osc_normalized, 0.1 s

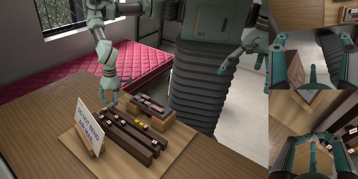R 429 -393 87, 0 1 -100, 98 -20 0, 21, tips 0 -14 147, 18 10 147, -19 11 147. L 462 110 344, 0 0 -100, 0 -100 0, 142, tips 0 82 147, 71 -41 147, -71 -41 147. Base. Camera 1075 -83 659, -78 -24 -58, -30 95 0

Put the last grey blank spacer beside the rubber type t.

[-0.001, 0.001, -0.020, -0.005, -0.003, 0.000, 0.70, 0.000, 0.000, 0.000, 0.000, 0.000, 0.000, 0.000, 0.000, 0.000, 0.000, 0.000, 0.000, 0.000, 0.000, 0.000, -1.00, 0.000, 0.000, 0.000, 0.000, 0.000, 0.000, 0.000, 0.000, 0.000, 0.000, 0.000, 0.000]
